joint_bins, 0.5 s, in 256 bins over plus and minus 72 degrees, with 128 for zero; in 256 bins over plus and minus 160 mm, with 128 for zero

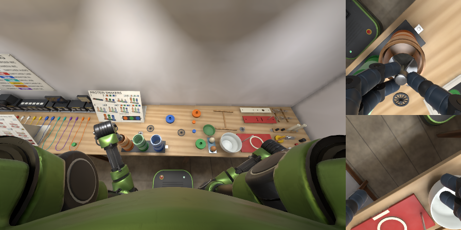R joints 59 -14 125 -34 -89 -126, 189 -520 213, 0 0 -100, 48 88 0, 88, tips 0 -53 145, 12 52 147, -12 52 147. L joints 23 -17 131 -12 -78 -164, 364 368 237, -2 0 -100, 75 66 -1, 6, tips 0 12 145, 12 -12 147, -12 -11 147. Torso joints 829. Base. Camera 97 -1 968, 51 0 -86, 0 -100 0

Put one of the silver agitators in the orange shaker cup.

128 128 128 128 128 128 179 128 128 128 128 128 128 128 128 128 128 126 122 128 136 129 0 128 128 128 128 128 128 128 128 128 128 128 128 128
